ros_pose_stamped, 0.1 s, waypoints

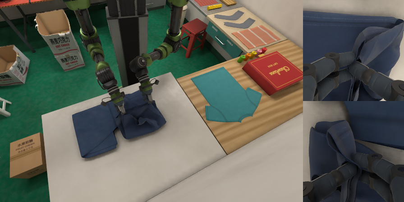R 425 -135 103, 33 7 -94, -87 -37 -33, 0, tips 0 -5 140, 12 7 144, -12 8 144. L 385 34 104, 33 7 -94, 91 25 33, 0, tips 0 3 141, 12 -7 144, -12 -6 144. Base. Camera 800 -84 865, -47 16 -87, 23 97 5
right_pose: {position: {x: 0.4249, y: -0.1351, z: 0.1029}, orientation: {x: -0.818, y: 0.550, z: -0.118, w: 0.122}}
right_gripper: {position: 0.0000}
right_thumb: {thumb_x: 0.0000, thumb_y: -0.0047, thumb_z: 0.1403}
right_index: {index_x: 0.0115, index_y: 0.0066, index_z: 0.1443}
right_middle: {middle_x: -0.0115, middle_y: 0.0076, middle_z: 0.1445}
left_pose: {position: {x: 0.3846, y: 0.0337, z: 0.1042}, orientation: {x: 0.598, y: 0.783, z: 0.130, w: 0.109}}
left_gripper: {position: 0.0000}
left_thumb: {thumb_x: 0.0000, thumb_y: 0.0031, thumb_z: 0.1405}
left_index: {index_x: 0.0115, index_y: -0.0066, index_z: 0.1442}
left_middle: {middle_x: -0.0115, middle_y: -0.0063, middle_z: 0.1445}
base: {forward: 0.0000, left: 0.0000, turn_left: 0.000}

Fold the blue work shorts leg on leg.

right_pose: {position: {x: 0.3915, y: -0.1428, z: 0.0721}, orientation: {x: -0.818, y: 0.550, z: -0.116, w: 0.119}}
right_thumb: {thumb_x: 0.0000, thumb_y: 0.0136, thumb_z: 0.1297}
right_index: {index_x: 0.0115, index_y: -0.0101, index_z: 0.1357}
right_middle: {middle_x: -0.0115, middle_y: -0.0110, middle_z: 0.1346}
left_pose: {position: {x: 0.3502, y: 0.0290, z: 0.0728}, orientation: {x: 0.598, y: 0.784, z: 0.123, w: 0.107}}
left_thumb: {thumb_x: 0.0000, thumb_y: -0.0147, thumb_z: 0.1297}
left_index: {index_x: 0.0115, index_y: 0.0112, index_z: 0.1349}
left_middle: {middle_x: -0.0115, middle_y: 0.0116, middle_z: 0.1351}
base: {forward: 0.0010, left: 0.0001, turn_left: 0.000}
